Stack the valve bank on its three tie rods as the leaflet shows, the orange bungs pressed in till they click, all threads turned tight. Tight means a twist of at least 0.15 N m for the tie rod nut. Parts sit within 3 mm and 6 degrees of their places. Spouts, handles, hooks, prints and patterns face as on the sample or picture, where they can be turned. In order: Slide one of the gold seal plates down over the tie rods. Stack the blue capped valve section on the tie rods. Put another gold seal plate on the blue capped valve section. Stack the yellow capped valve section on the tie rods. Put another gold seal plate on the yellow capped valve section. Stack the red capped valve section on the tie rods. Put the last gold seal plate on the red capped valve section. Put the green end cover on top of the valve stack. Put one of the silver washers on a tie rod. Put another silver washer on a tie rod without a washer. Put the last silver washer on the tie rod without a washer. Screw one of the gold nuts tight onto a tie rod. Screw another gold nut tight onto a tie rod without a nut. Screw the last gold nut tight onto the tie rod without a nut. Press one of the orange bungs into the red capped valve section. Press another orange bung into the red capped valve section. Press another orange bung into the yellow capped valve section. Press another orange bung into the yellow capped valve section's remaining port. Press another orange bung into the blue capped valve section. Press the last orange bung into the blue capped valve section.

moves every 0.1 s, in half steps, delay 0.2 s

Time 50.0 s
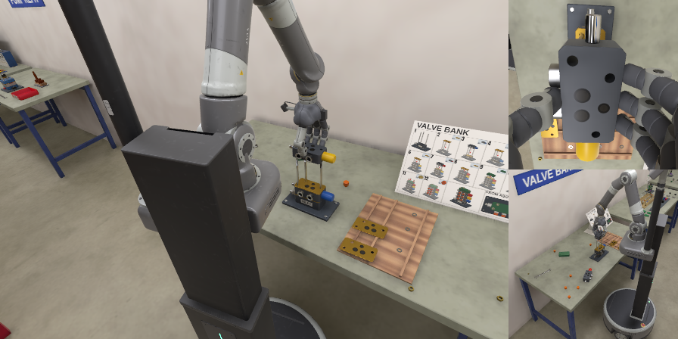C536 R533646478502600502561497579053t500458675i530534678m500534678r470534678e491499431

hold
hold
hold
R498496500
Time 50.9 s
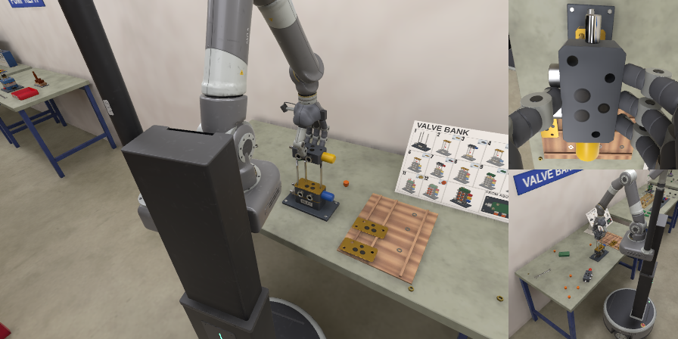C536 R532647478502600502561497579053t500458675i530534678m500534678r470534678e491499432

R500504498498498498500
R500510500
R500512500500500498500
R500512498
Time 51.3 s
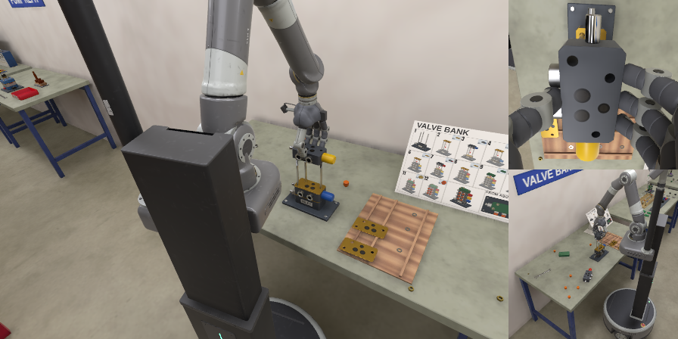C536 R533647478502600501561498579053t500458675i530534678m500534678r470534678e491500433

R500514498
R500526500
R500544500
R500564500
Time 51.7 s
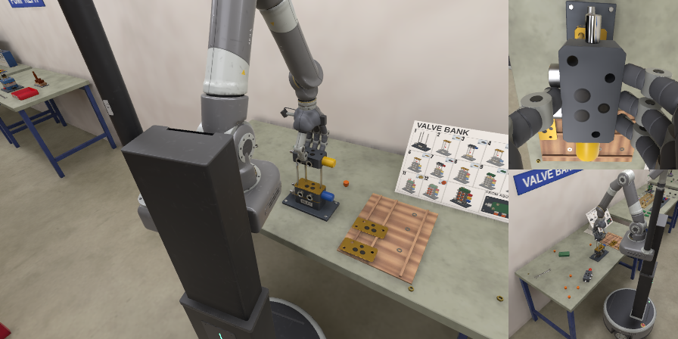C536 R533652478503600501561497579053t500458675i530534678m500534678r470535678e493501436

R500576500
R498576500
R500568498
R500548498
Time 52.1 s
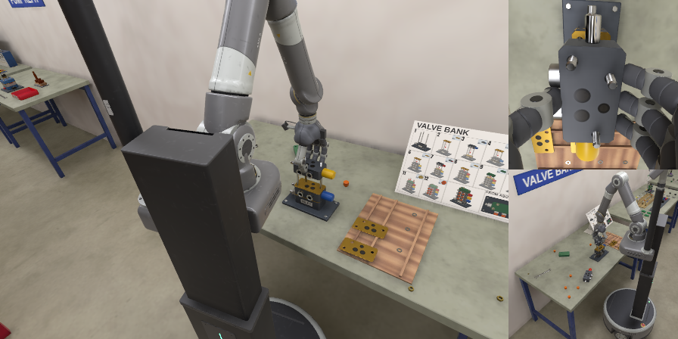C536 R533666478503600501561497579053t500458675i530534678m500534678r470534678e501508447

R498528498
R498512498
R500504500
R500498500
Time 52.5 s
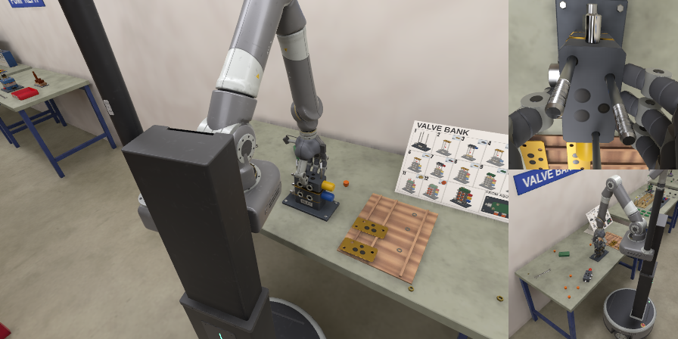C536 R533679478503600501561497579053t500458675i530534678m500534678r470534678e509516455

hold
hold
hold
hold
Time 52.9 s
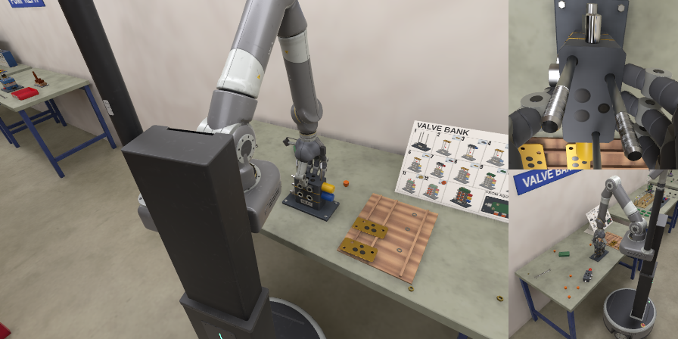C536 R533681478503600501561497579053t500458675i530534678m500534678r470535678e510517456

R498492498
hold
R500492500
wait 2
R500498498500500500500t500523495i500488498m500487497r500487497
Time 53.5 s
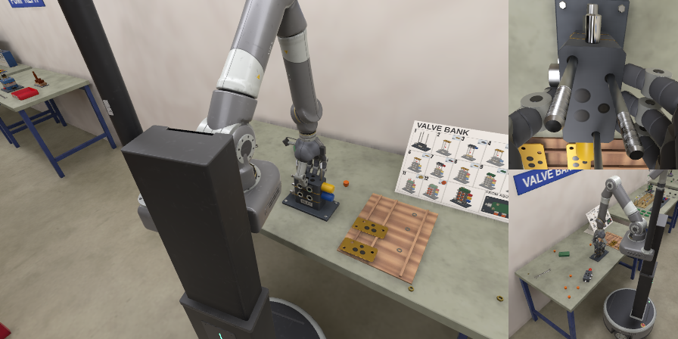C536 R533681478503600501561497579053t500458675i530534678m500534678r470534678e509517456

Rt500508499i500496499m500495499r500496499
Rt500499500i500501500m500501500r500501500
Rt500498500i500502500m500502500r500502500
Rt500497500i500503500m500503500r500503500
